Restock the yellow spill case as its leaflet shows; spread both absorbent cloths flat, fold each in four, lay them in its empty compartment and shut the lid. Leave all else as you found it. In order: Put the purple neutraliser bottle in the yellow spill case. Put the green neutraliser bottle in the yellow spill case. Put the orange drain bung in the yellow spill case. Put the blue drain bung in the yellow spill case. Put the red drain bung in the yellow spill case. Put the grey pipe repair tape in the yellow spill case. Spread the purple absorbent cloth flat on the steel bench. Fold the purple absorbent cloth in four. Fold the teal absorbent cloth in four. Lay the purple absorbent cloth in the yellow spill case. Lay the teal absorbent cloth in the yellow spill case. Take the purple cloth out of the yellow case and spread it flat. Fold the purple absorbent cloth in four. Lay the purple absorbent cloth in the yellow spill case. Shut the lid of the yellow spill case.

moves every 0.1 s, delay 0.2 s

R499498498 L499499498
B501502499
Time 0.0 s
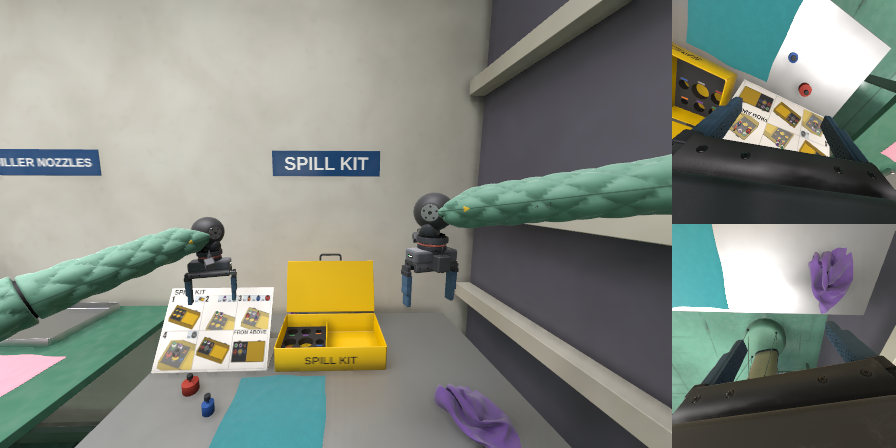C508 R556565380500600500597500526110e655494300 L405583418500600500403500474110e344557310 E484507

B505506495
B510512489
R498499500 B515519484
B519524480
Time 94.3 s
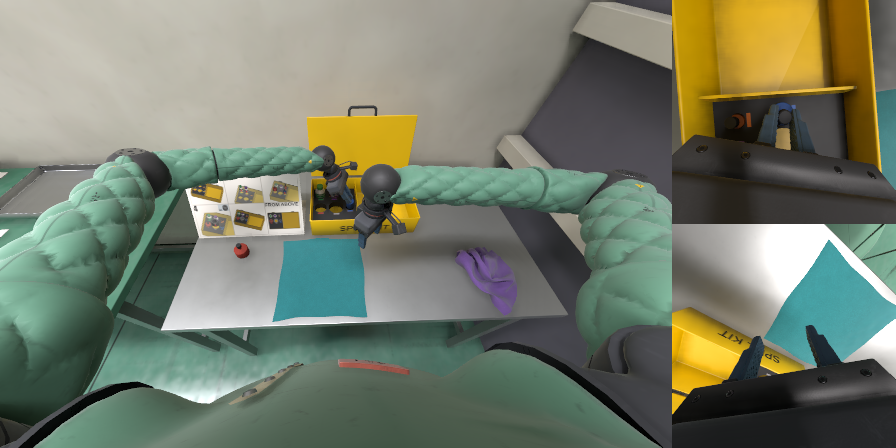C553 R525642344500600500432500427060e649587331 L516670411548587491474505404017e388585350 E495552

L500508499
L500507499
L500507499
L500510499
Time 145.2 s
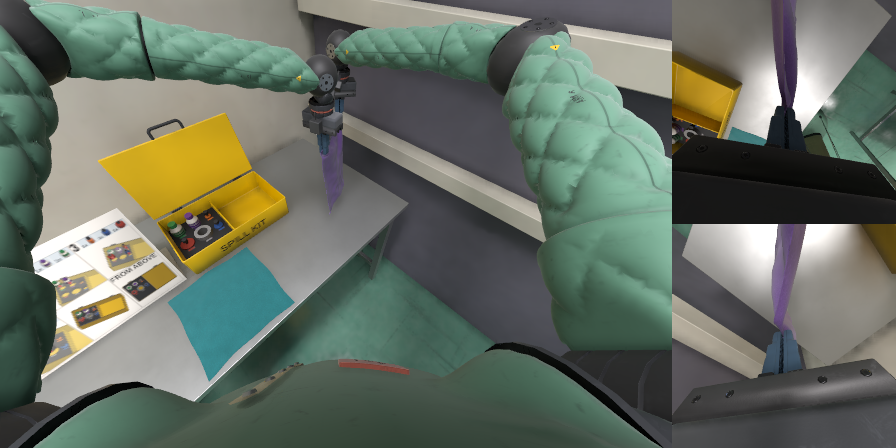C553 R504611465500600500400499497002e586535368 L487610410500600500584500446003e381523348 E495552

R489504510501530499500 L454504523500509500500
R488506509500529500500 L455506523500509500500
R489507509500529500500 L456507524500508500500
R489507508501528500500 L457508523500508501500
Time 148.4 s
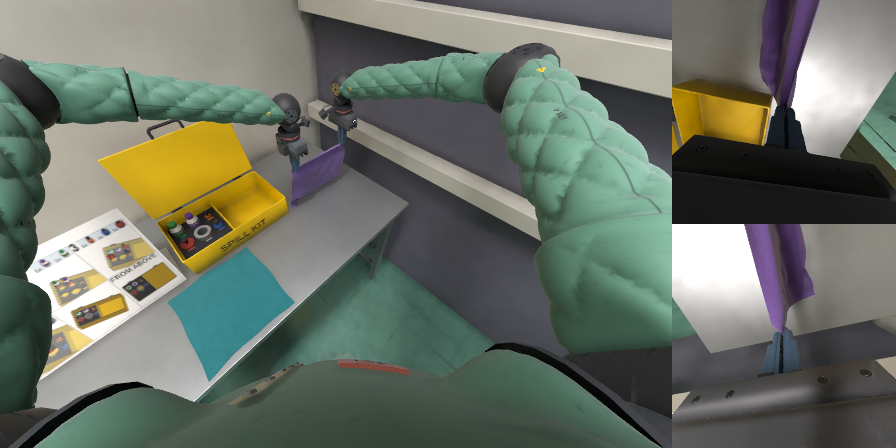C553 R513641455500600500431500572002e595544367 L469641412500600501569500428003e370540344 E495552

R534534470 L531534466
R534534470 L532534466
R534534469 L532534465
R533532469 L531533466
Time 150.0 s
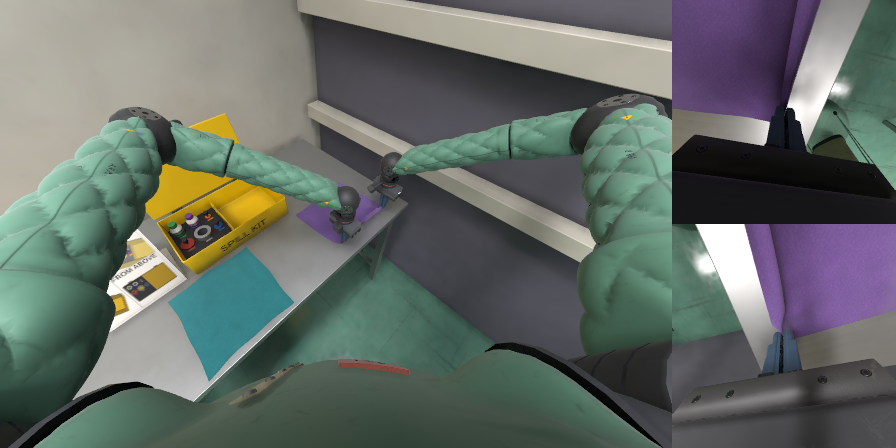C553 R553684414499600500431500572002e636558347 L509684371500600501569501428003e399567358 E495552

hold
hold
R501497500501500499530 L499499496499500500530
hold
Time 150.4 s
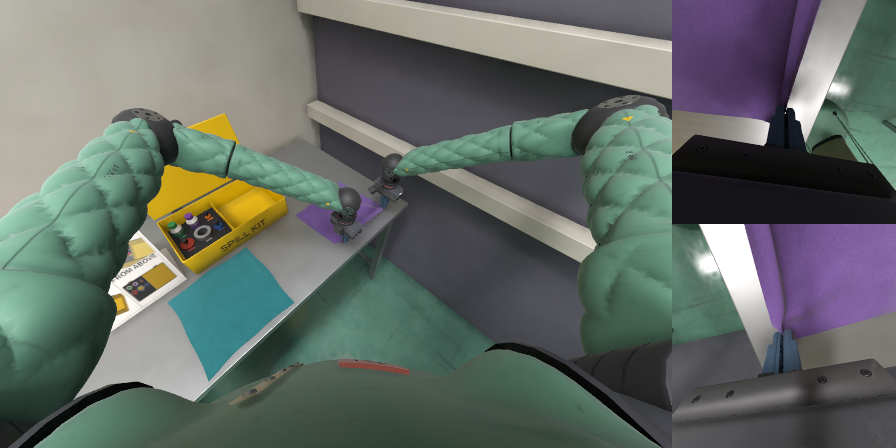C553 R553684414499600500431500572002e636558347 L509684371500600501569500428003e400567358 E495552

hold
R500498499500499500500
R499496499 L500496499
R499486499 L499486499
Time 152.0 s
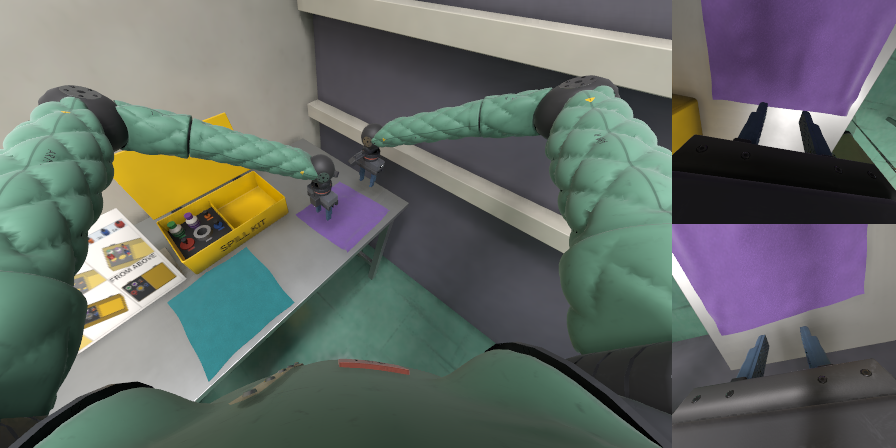C553 R534668436500600500431500572045e618554358 L488668390500600500569500428046e382554352 E495552

L499499499
hold
hold
hold
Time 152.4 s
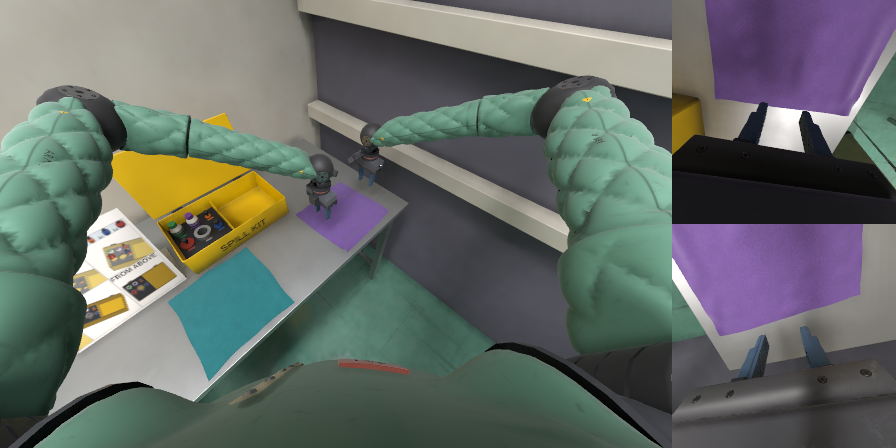C553 R534668436499600500431500572045e618554358 L488668391500600500569500428046e382554352 E495552

L499499499
hold
hold
R496513496500497499500 L500514495500497500500
R492528494500495499500 L500529491500495500500
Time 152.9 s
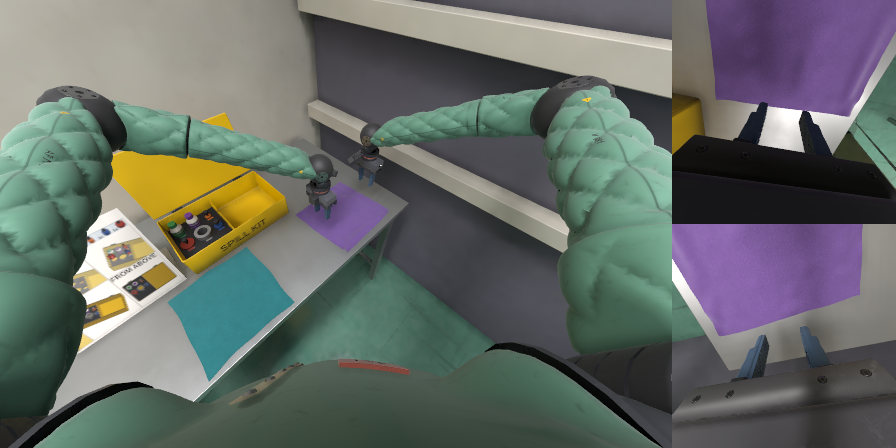C553 R534668436499600500431500572045e618554358 L488668391500600500569500428046e382554352 E495552

R491536493500494500500 L499536489500494500500e508526502
R492533494500494500500 L499533491501494500500e509523502
R494526494500496500500 L500526492501496500500
R496516496501498500500 L500517495500498500500
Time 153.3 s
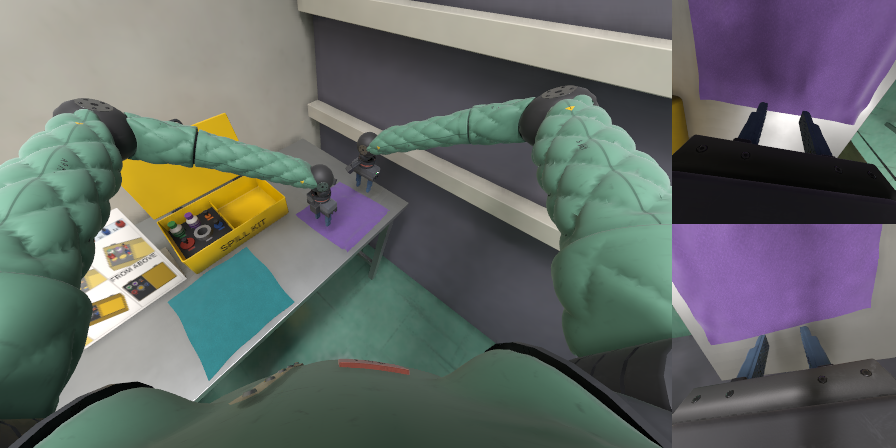C553 R532680434500600500426500567045e613562360 L488680388500600500574500433046e384563352 E495552

R499512497 L500512497
R500511499500500500496 L499511498500500500495
R499506500500501500500 L499506499
R499502499500501500489 L499502499500501500494
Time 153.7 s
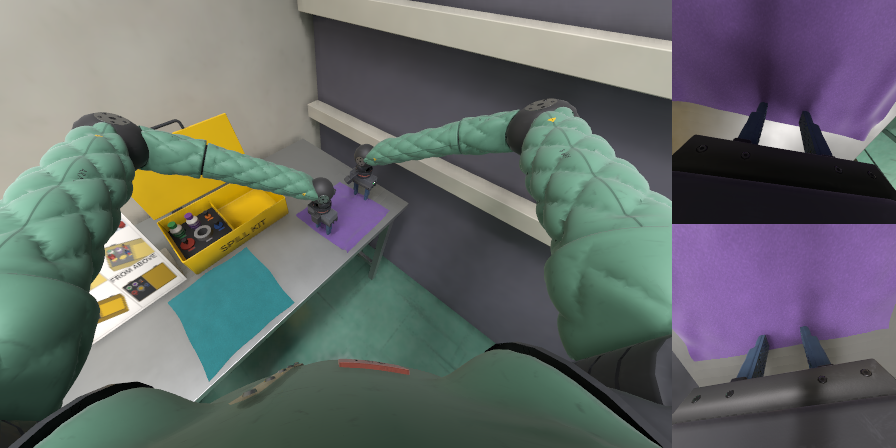C553 R531689433500600500424500565045e611566360 L488689386500600500576500435040e386568353 E495552

R499501498500501500500 L499502499500502500500
R499501499500502500490 L499502499500502500490
L499501499501502500500
R500501498500502500490 L499501499501502500490
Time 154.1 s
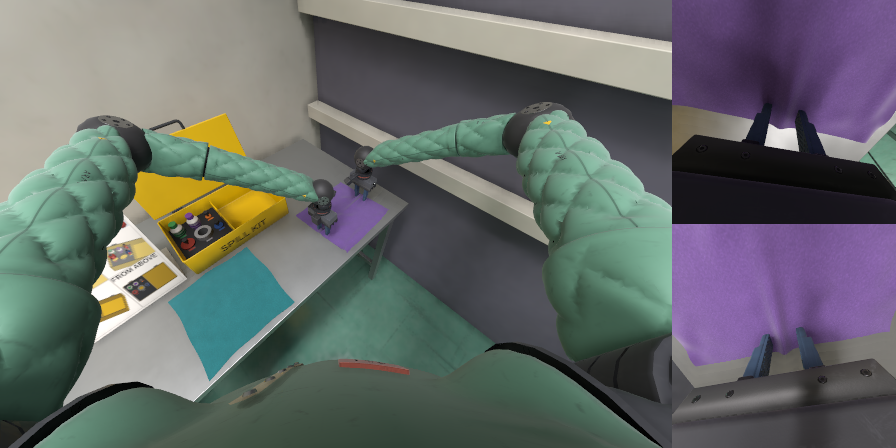C553 R530689434500600500425500566025e611567361 L488689387500600500575500434025e386568353 E495552

R500501498
R500501498500501500493 L499502499500501500493
R499501498500502500493 L499502499500502500493
R499501498500502500495 L499501498500502500495
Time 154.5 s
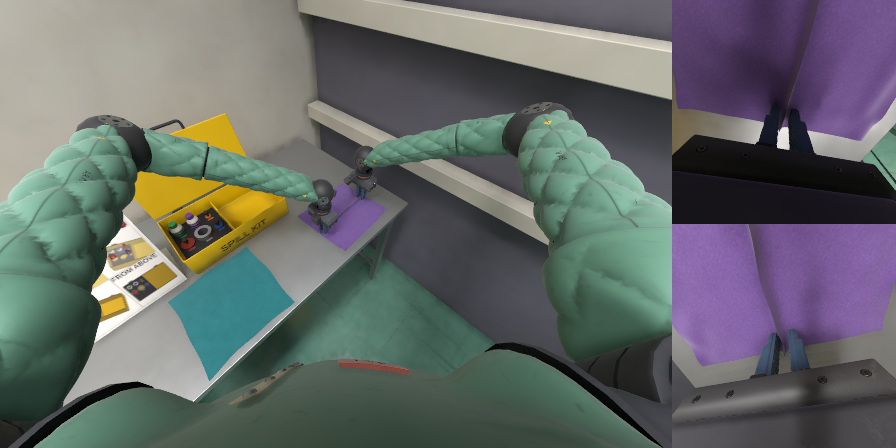C553 R531689434500600500427500568005e611567361 L488689387500600500574500432006e386568353 E495552

hold
R499500498
L499500499
hold
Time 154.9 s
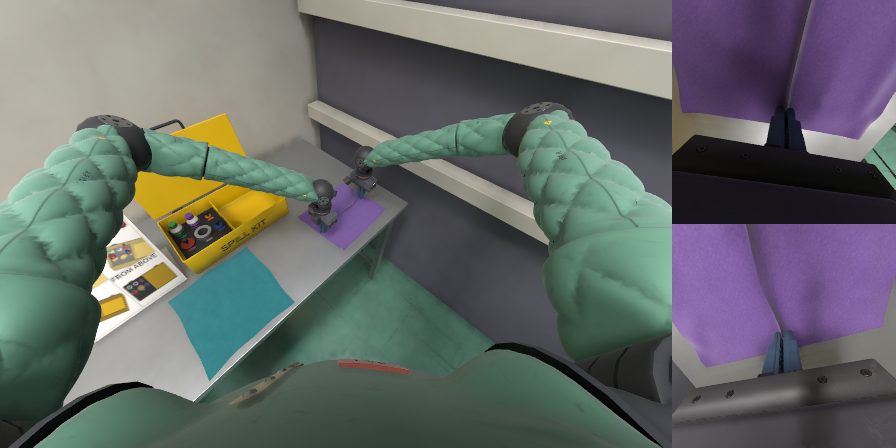C553 R530689434500600500428500569002e611567361 L488689387500600500572500431002e386568353 E495552

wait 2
R499485499e494496503 L499485499
R498468499500499500500 L498469499
R498453501 L497454501e493477499
R498447500 L495448504e491471498
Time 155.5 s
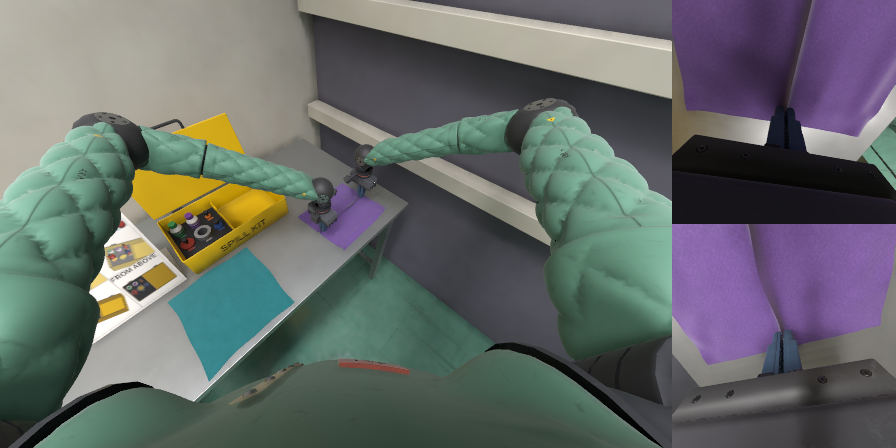C553 R530683433500600500427499569002e612562360 L488683386500600500572500431002e384564352 E495552

R499446503500504500500 L492447511500503500500e493473498
R499449506500507500500 L489450518499507500500e491477497
R499454509499510500500 L484454526499510500500e493480496
R499458510499513499500 L481459532500512500500
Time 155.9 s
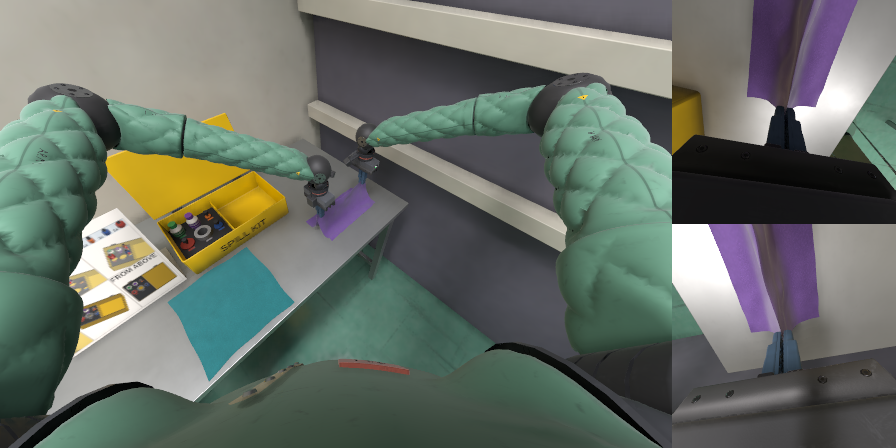C553 R530662435499600501431499572002e617551359 L485662392500600500569500428002e379551351 E495552

R500465511500514499500 L480465535500514500500
R499471513500514500500 L480470536500514500500
R498495510501510501500 L483495527501510501500
R498519505503506501500 L491520515503506502500
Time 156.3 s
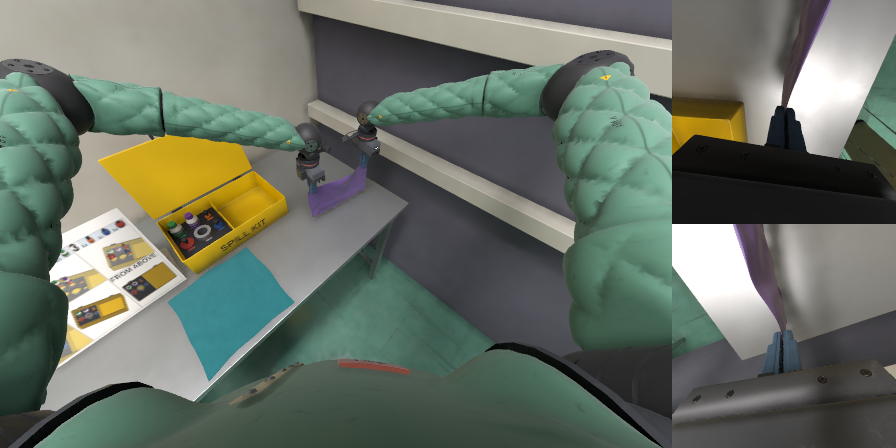C553 R530647441500600500446500584002e617544359 L478647406500600500554500416002e375543348 E495552

R506534491505503502500 L503534495505502503500
R514535476507501504500e517518493 L513535477507500504500
R520533466508500505500e528515487 L519534465508500504500
R522531462508500505500 L522532462508501504500
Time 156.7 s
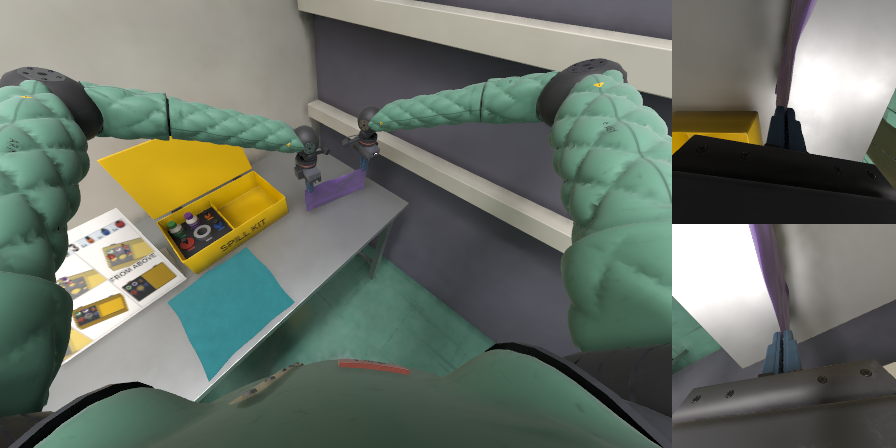C553 R534661435496600508451491587002e621549356 L479661404496600507550509414002e379548349 E495552

R522531462508500505500 L522531462509500505500
R520530464508500505500e514515492 L521530464509500505500e530517513
R519529465508500505500e527520481 L520530464509500505500
R517524468509499506500e530525478 L517526468508500505500
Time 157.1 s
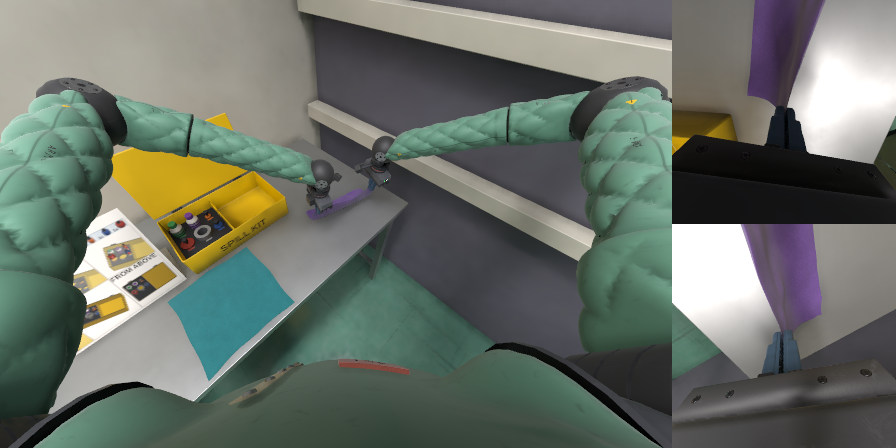C553 R541673423490598518452479585002e634552349 L486672391490598519548521415002e387553355 E495552

R516520472508500505500 L515520473507500505500
R511517477507500504500 L512517477507500504500
R509513481506500503500 L509512481506500503500
R509512482505500503500 L508511482505500503500
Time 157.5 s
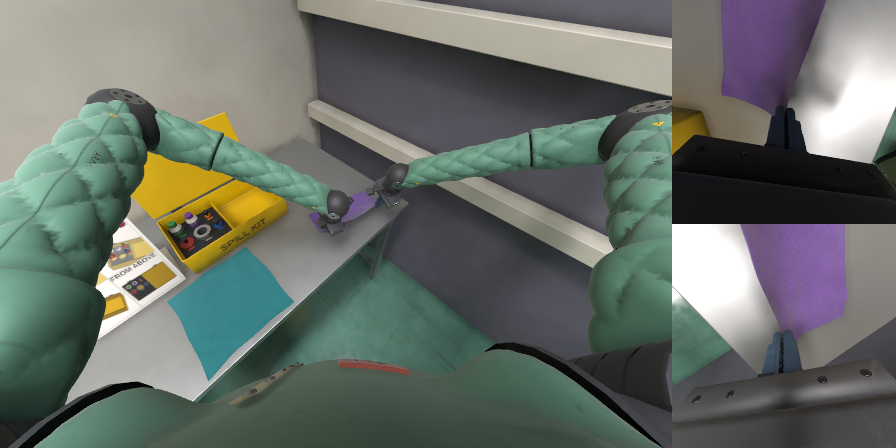C553 R547682411483594530454466582002e646559339 L492682380483594529547534418002e397559358 E495552

R505505489503500502500 L504506489503500502500
R501501495e497503502
hold
hold
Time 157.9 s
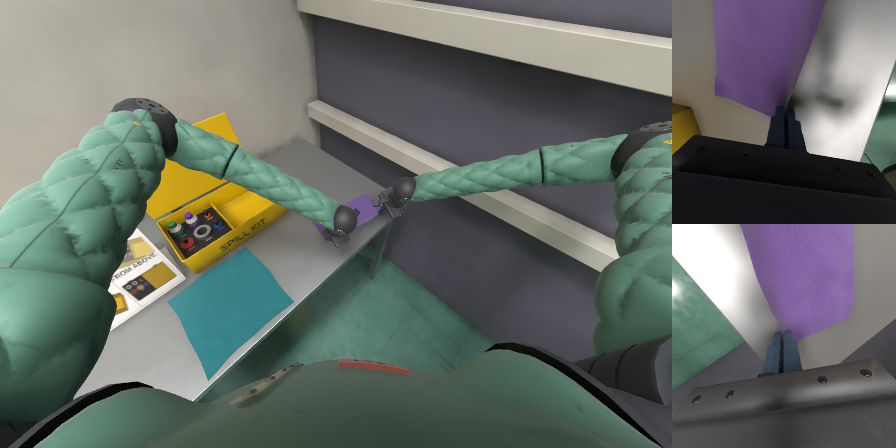C553 R549686407480592534455461580002e650564335 L495686375481592534545539420002e401563359 E495552

hold
hold
R500498498500500500518 L500499499501500500518
L500499499
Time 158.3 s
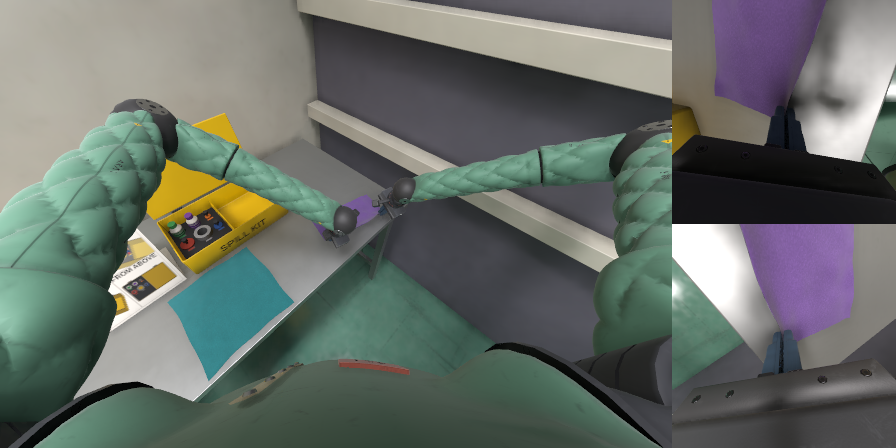C553 R550686407481592534454461580002e651563335 L495686375481592534546539420002e402563359 E495552

R499499499 L499499499500500500500
hold
R500497498 L500497498
R505487489501499499500 L505487490
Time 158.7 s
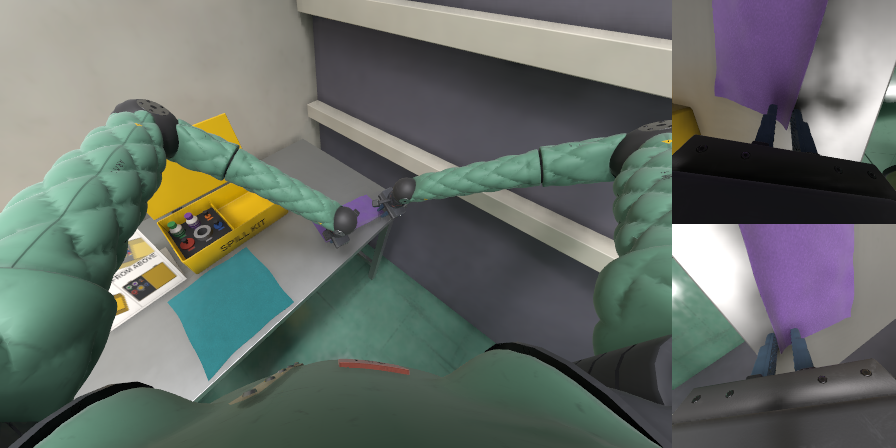C553 R550686407480592533454461580020e650563335 L495686375481592534546539420020e402563359 E495552

R510477481501496498500e512487490 L509478482500499499500
R512475481502486495500e513489488 L507475483500495498504
R509479485503477491503e510492491 L502479490499492496503
R506485491504472489500e504492497 L498484498499491495500
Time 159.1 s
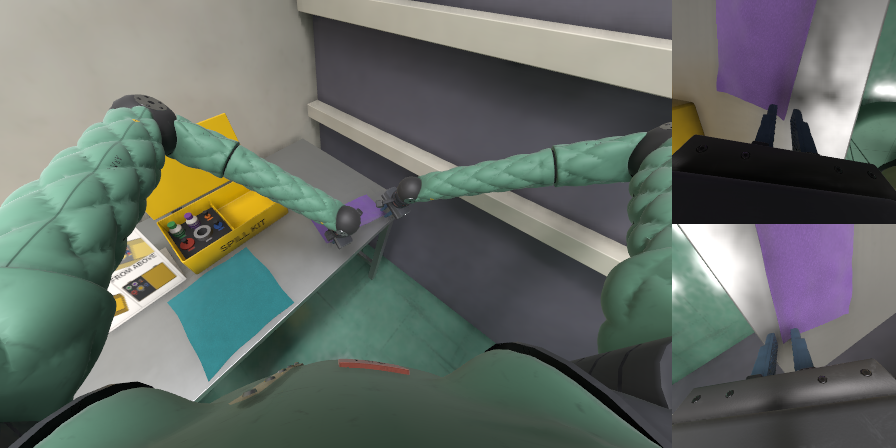C553 R554678401481592533442462572020e656560330 L498678370481593533550538422025e402560360 E495552

R504488495504472489504e502498498 L495488502499491495500
R503489497504472490500e500496500 L494490503499490495500
R503490496504472490500e497493503 L494491503499490495500
R502490497504472490500e498498502 L496491503499491496500
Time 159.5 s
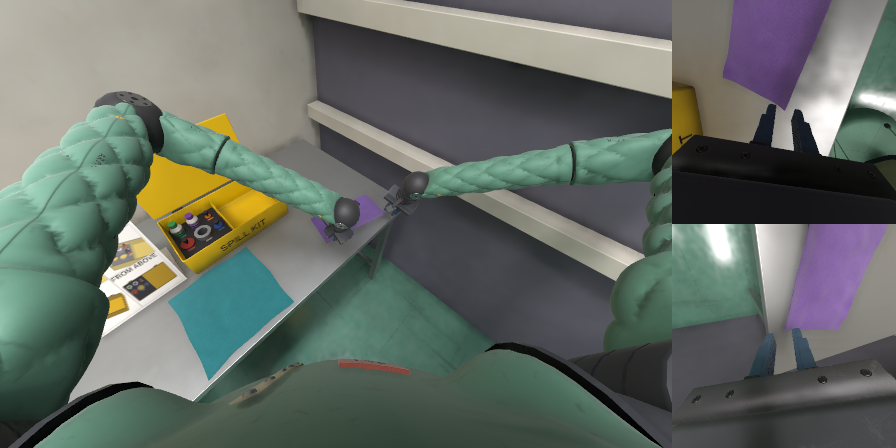C553 R556673399482593531413470539024e659557327 L496673371484594529563532430023e396559358 E495552

R502491496504472490503 L496491505499491496504
R501493496504471490500 L496493506498490496500
R499493497504471490500e494494507 L497493508498490496500
R498494496504472490500e495497506 L497495509499490496500
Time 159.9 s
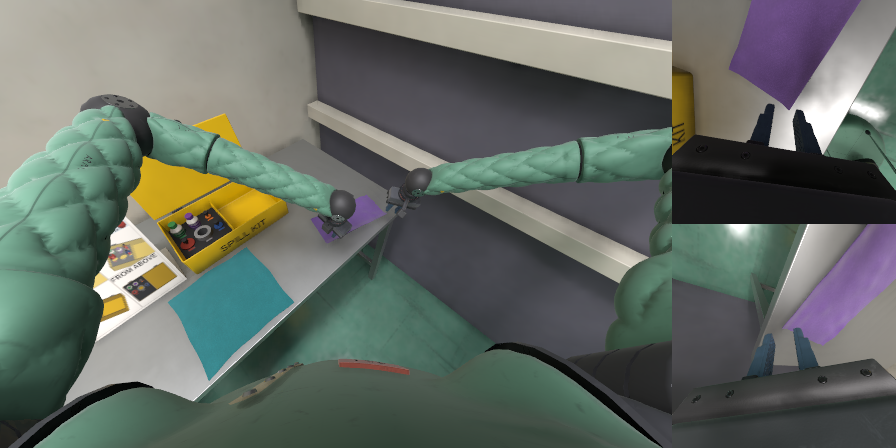C553 R556670398483594529401483498027e659554326 L495670374486596524574527439027e391560356 E495552

R497495495503472491503e497505503 L497495509499490496503e495504498
R496494495503471491500e497503504 L498495510499491496500e496504498
R497495495503471491500e493497508 L499495510499491496500e496505498
R496496494504471491500e491494510 L499496511498490496500e499506499
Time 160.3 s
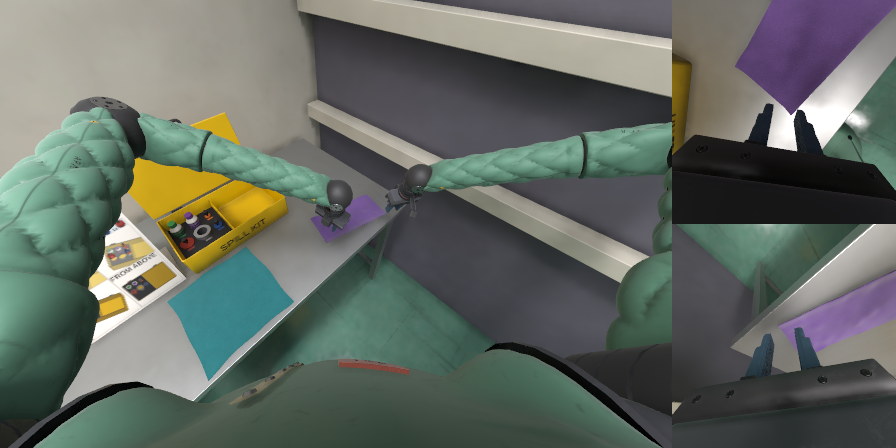C553 R556669396484595526410498456030e660554326 L494669378488597520584521449030e388561355 E495552

R495496494503472491503e494504506 L499496512498490496503e499507499
R494497494503471491500 L500497512498490496500
R495498494503471492500 L500497511498490497500
R494496494503471492500 L500497512499490497500
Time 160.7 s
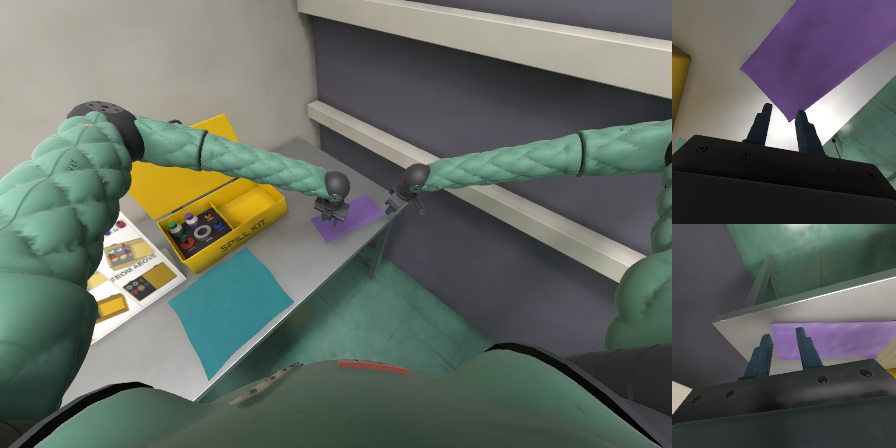C553 R554668394486596525437511423033e658553328 L495668384491598516591514462033e386562354 E495552

R494496494502471492503e494504507 L500498512499490497503e501507500
R494497494502470492500e494507506 L501497513498490497500
R494499493502470492500e492500510 L501497513498490497500
R493498494503471493500e488492512 L501498513498490497500
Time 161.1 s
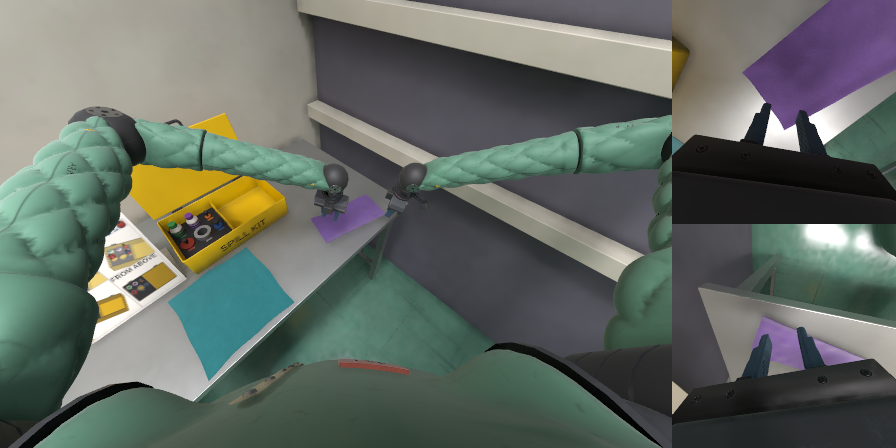C553 R552667392487597522471518406036e657552329 L495667389493599512596510474036e386564354 E495552

R493498494503471493500e490498510 L501499514498490497500
R493498493502470493500e489499510 L502498514498490497500
R493498493502471493504e492503508 L501498513498490497504
R492497494502471493500e491501509 L501498514498491497500
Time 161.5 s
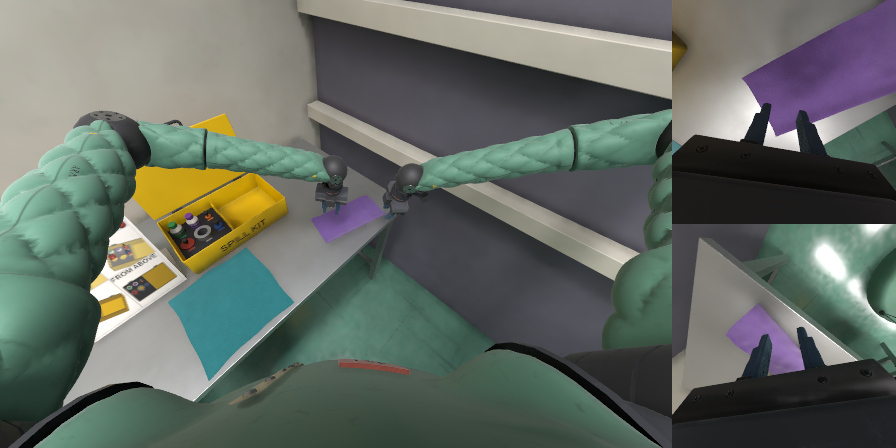C553 R549667390488597520522522405036e655550332 L496667396496600507599505490036e386566354 E495552

R492498493502471493505e490499510 L502498514498490498500
R492498493502471493500e493507508 L502498514498490498500
R492499493502471494500e493509507 L501498514498490498503
R492499493501470494500 L501498515498490498500
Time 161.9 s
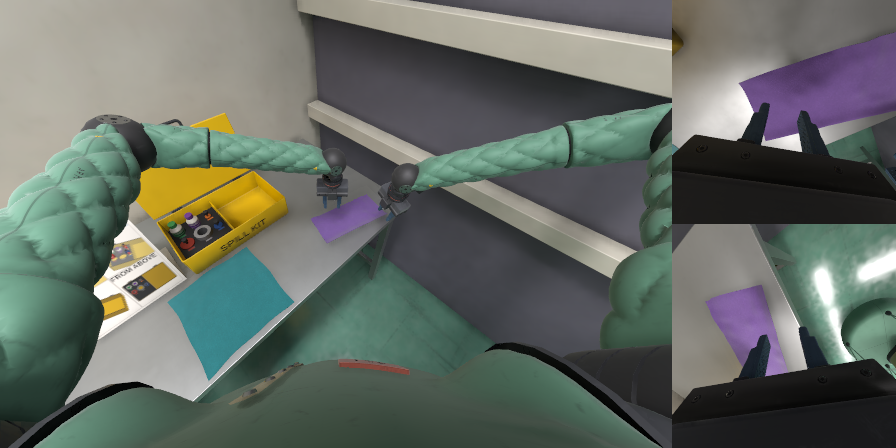C553 R546667388490598518557521420041e653550334 L497667401498600504600502503040e388568354 E495552

R492498494501470494503 L502499513497490498500
R492498494501471494500 L502500513497490498500
R491499494502470494500e490506509 L503499513497490498503
R490499495502470494500e491510508 L503497514498490498500
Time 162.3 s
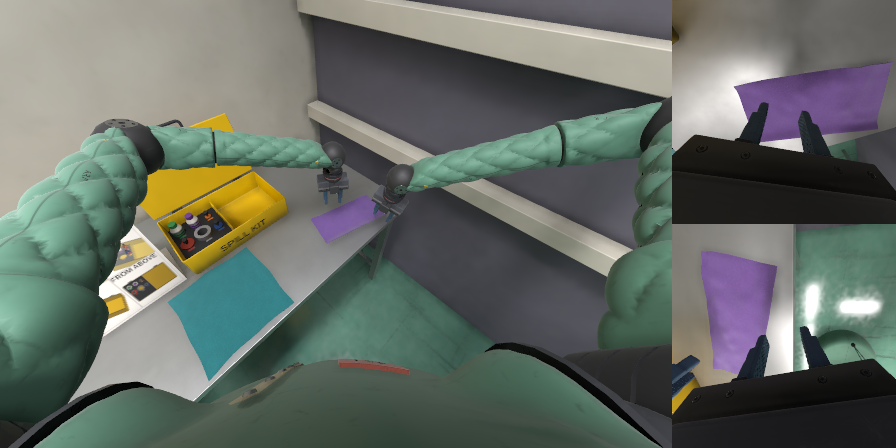C553 R543667386491598515590515458044e650549336 L499667409501600498598500520047e390571354 E495552

R491499495501471495503e488503510 L503498513498490499500
R490498496501470495500e485494513 L503499513497490499500
R489498497501470495500e482492514 L504498512497490498500e514507503
R488499497501470495500e485503512 L505498512497490498500e518510505
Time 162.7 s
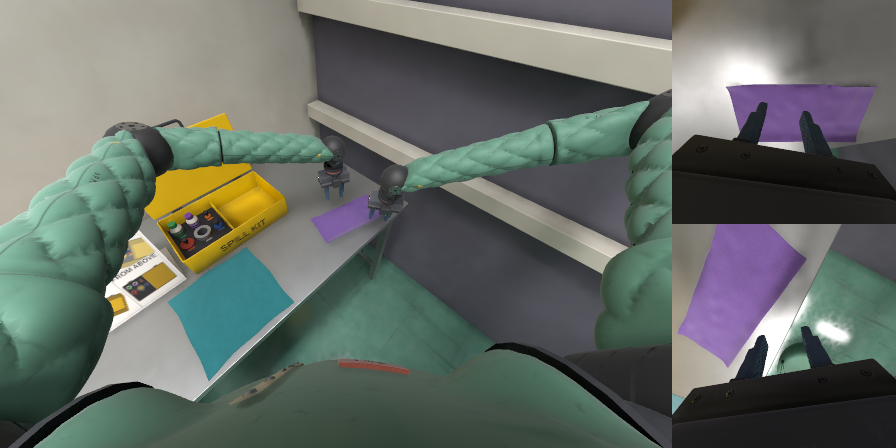C553 R539667384492599514600509495047e646549339 L500667414502600495595499532046e394573355 E495552

R486498499500471495503e488512510 L507499511497490499504e520512505
R481498504500472496500e480509515 L512498507497491500500
R475498511500476497500e472500521 L516498501498492500500
R473498516501485498500 L519498494499495499500
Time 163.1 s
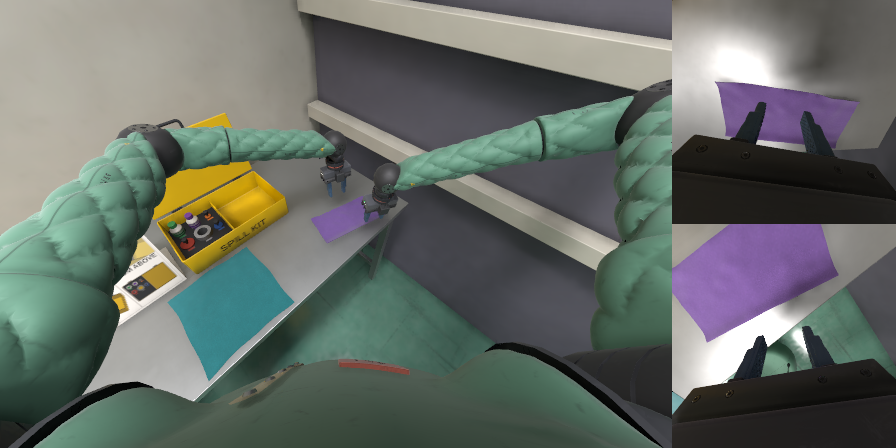C553 R534667385493599511593502538050e641550344 L504667418505599490589500546050e399575357 E495552

R475498518 L517498489
R484499512 L511498491
L504498496
hold
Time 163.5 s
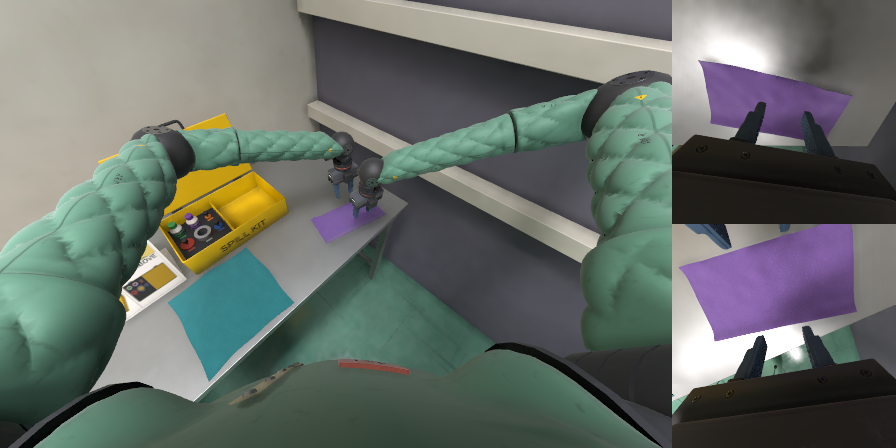C553 R525667392494599510587500550050e632549350 L511667415506599490587500549050e404576357 E495552

R500498498
hold
hold
R499515499500499499500 L499514500500499500500
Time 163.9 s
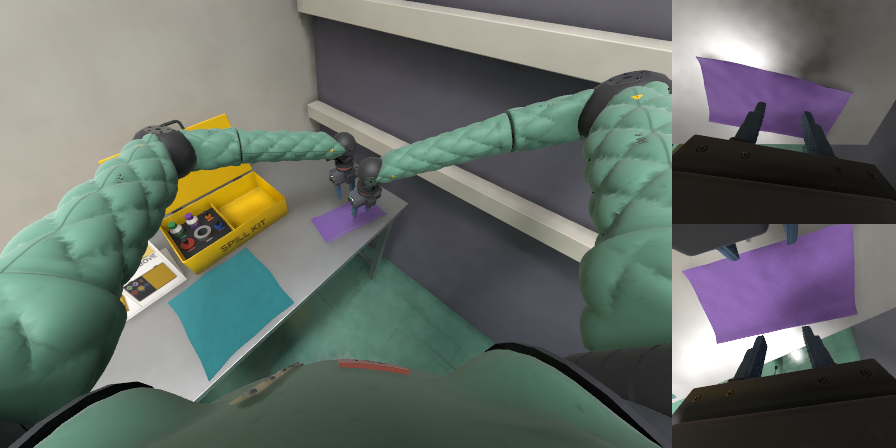C553 R524667392494599511587500550050e632550350 L511667416506599490587500549050e403576358 E495552

R499531500500498499500 L499530500500498501500
R499539500500498500500 L499540499500498501500
R500537501500498500500e487523507 L499538500500498500500
R499528499e486519507 L500528499500498500500
